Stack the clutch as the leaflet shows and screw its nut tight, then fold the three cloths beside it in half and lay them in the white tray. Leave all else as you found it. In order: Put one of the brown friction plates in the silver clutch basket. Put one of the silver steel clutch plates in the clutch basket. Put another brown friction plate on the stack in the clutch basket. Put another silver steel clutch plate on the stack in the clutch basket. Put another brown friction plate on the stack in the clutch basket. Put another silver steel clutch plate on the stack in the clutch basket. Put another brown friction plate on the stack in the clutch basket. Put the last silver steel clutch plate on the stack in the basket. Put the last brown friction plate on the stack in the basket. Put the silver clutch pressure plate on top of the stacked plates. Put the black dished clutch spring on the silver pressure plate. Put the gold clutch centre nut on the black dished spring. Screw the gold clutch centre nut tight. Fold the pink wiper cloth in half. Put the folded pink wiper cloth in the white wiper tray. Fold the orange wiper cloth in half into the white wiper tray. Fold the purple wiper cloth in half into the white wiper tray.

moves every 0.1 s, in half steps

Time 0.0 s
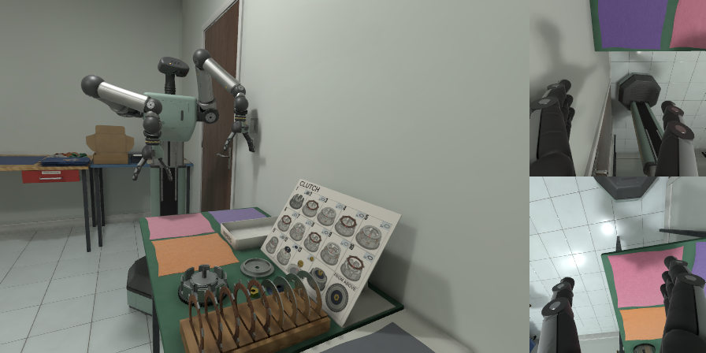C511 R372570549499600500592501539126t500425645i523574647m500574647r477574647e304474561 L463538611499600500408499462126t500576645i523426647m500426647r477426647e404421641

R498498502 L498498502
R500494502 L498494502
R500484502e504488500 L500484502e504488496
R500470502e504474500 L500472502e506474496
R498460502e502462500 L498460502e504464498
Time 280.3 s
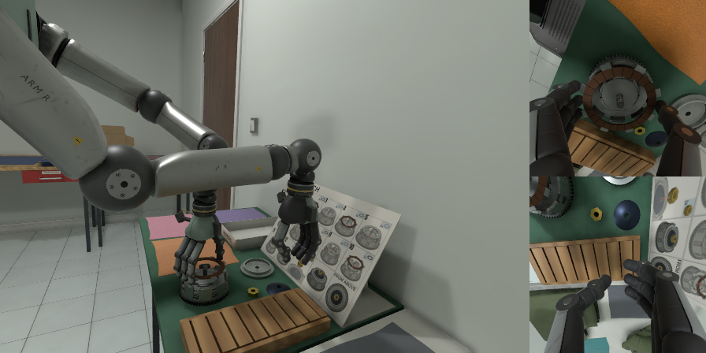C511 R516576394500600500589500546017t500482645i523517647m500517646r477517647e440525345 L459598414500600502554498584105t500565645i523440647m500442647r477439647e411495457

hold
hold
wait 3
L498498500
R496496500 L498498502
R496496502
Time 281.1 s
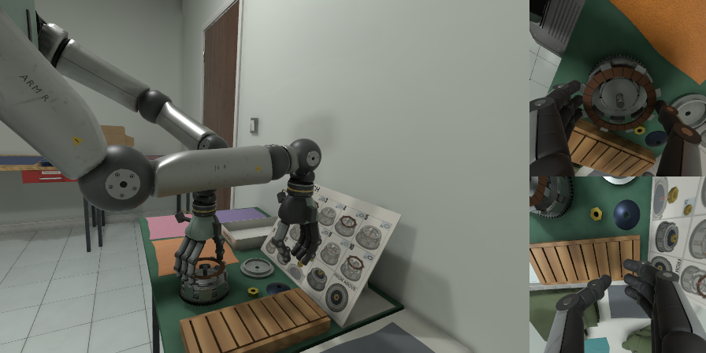C511 R516576394500600500589500546017t500482645i523517647m500517646r477517647e440525345 L459598414501600502554498584105t500565645i523440647m500442647r477439647e411495458

hold
hold
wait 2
L498502498
L498504498
L498504500
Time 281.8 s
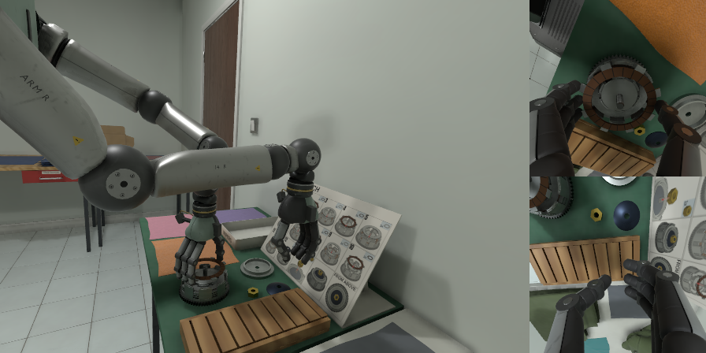C511 R516576395500600500589500546017t500482645i523517647m500517646r477517647e440525346 L459598414501600502554498584105t500565645i523440647m500442647r477439647e411495457

L498504500
L498506498
L498506498
L498504500
L498502500
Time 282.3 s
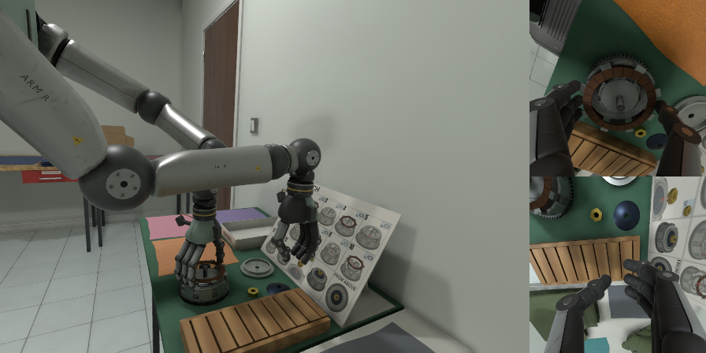C511 R516576395500600500589500546017t500482645i523517647m500517646r477517647e440525346 L460600414501600502554498584105t500565645i523440647m500442647r477439647e410496457

L498502500
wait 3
Lt500497500i500502500m500501500r500502500
Lt500501500i500500501m500500501r500500501
Li500499500m500499500r500499500
Li500499500m500499500r500499500
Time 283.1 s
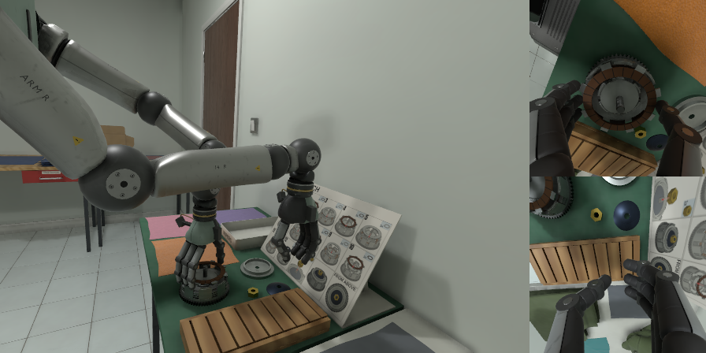C511 R516576395500600500589500546017t500482645i523517647m500517646r477517647e440525346 L460601414501600502554498584107t500566645i523439647m500441647r477438647e410496456

Lt500501501i500499500m500499500r500499500
Lt500502500i500496500m500495500r500497500
Lt500504500i500494500m500492500r500495500
Lt500502500
hold
hold
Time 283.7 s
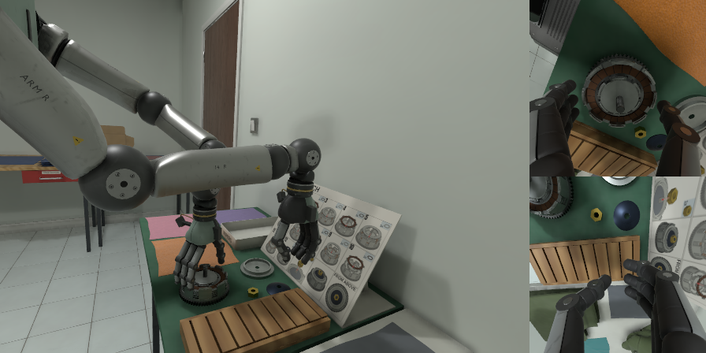C511 R516576395500600500589500546017t500482645i523517647m500517646r477517647e440525346 L460601414501600502554498584118t500569646i523433647m500433647r477433647e410496456

hold
Lt500500499
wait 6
L498498498e496510496
Le486526495
Le478540493
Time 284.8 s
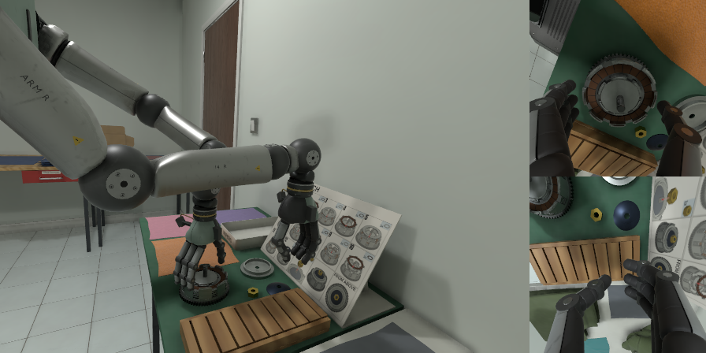C511 R516576395500600500589500546017t500482645i523517647m500517646r477517647e440525346 L460601413501600502554498584118t500569645i523433647m500433647r477433647e409499456

Le476542491
Le475542487
L498498498e477538485
Le477538481
Le477538479
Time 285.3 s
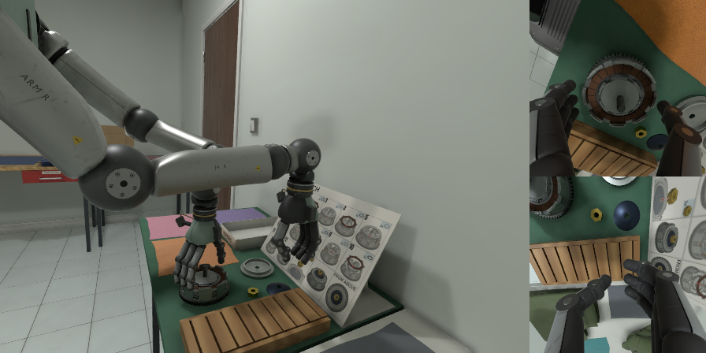C511 R516576395500600500589500546017t500482645i523517647m500517646r477517647e440525346 L460601414501600502554498584118t500569645i523433647m500433647r477433647e402510453

Le479536477
Le479534475
L498492500t500502500i500498500m500498499r500498500
L498474498500500498500e513480513
L504460502498498498500e532450534
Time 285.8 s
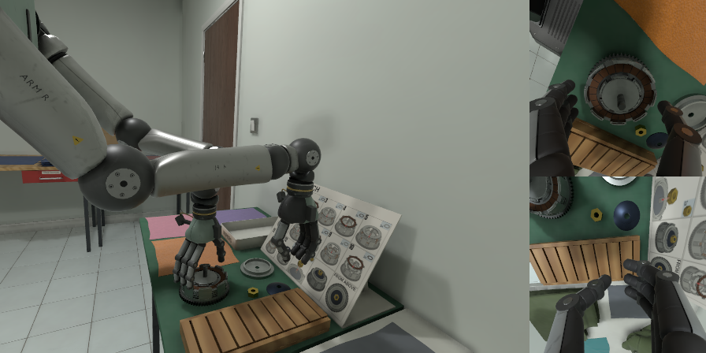C511 R516576395500600500589500546017t500482645i523517647m500517646r477517647e440525346 L460598413501600502554498584121t500570645i523431647m500432647r477431647e399515450

L515458517498498502500m500499500e538440532
L527462529e539440522
L542476538e539442510
L552488545e540442500
L554494547e538446490
